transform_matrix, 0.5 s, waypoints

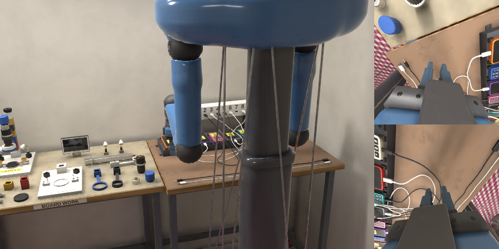R 368 -322 908, 1 1 -100, -86 -51 -1, 26. L 366 207 908, 0 0 -100, 86 -51 0, 21. Base. Camera -1200 526 1608, 91 -22 -34, -24 -97 -3
right matrix: 0.512 -0.859 0.006 0.368 -0.859 -0.512 0.011 -0.322 -0.007 -0.011 -1.000 0.908; gripper: 0.026
left matrix: 0.508 0.861 0.005 0.366 0.861 -0.508 0.001 0.207 0.004 0.004 -1.000 0.908; gripper: 0.021
base: 0.000 0.000 0.000

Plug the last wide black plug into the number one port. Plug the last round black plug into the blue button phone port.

right matrix: -0.026 -1.000 0.003 0.248 -1.000 0.026 0.002 -0.479 -0.002 -0.003 -1.000 0.890
left matrix: 0.010 1.000 0.004 0.247 1.000 -0.010 0.000 0.213 0.000 0.004 -1.000 0.890
